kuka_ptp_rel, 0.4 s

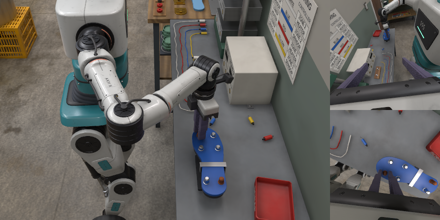R joints 92 76 -93 122 -90 89 32, 366 -339 97, 0 -1 -100, 24 -97 1, 25. L joints 54 64 -3 127 -55 92 -17, 318 175 362, 18 -73 -66, -98 -14 -12, 128. Torso joints 384. Base. Camera 185 -1132 956, 6 73 -69, 100 -8 0

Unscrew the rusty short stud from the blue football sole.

R: PTP_REL {A1 -1.59, A2 0.07, A3 0.93, A4 0.22, A5 -0.75, A6 -0.38, A7 47.68}
L: PTP_REL {A1 -1.42, A2 0.20, A3 0.76, A4 0.46, A5 -0.20, A6 -0.33, A7 -0.43}
SET_torso({t1 3.7})
